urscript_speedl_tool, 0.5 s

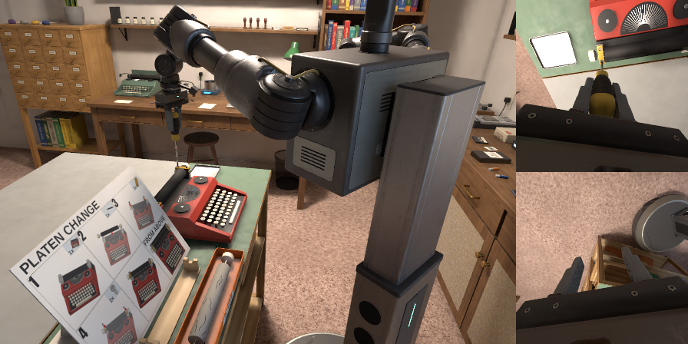R 351 446 1449, -3 100 -5, 38 -3 -93, 63. L -283 396 1171, 0 100 0, -52 0 -86, 29. Base. Camera 1472, 1 44 90, 100 -2 0

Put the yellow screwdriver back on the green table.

speedl(in_tool([-0.217, -0.020, -0.059, -0.37, -0.51, -0.46]), a=5) # right
rq_move(110) # right
speedl(in_tool([0.033, -0.032, -0.049, 0.08, 0.00, -0.03]), a=5) # left
rq_move(255) # left
set_base([0.000, 0.000, 0.000])
